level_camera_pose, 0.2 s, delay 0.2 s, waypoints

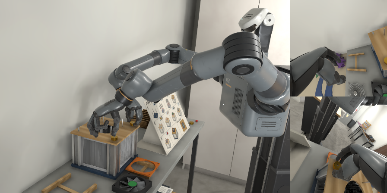R -30 498 1223, -1 100 -1, 74 0 -68, 33, tips 17 23 123, 26 72 125, 6 72 125, -13 41 59. L -119 414 897, 0 100 0, 100 0 9, 44, tips 17 -16 124, 26 -77 125, 6 -77 124, -13 -40 67. Base. Camera 697, 2 29 96, 100 -6 0
R493625556499600499574500432033t500500500i500500500m500500500r500500500 L470604474500600500600500509044t500500500i500500500m500500500r500500500 B500500500

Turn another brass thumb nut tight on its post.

R493625556500600500596500473035t500499500i500501500m500501500r500499506 L471603474500600500600500510045t500501500 B500500501
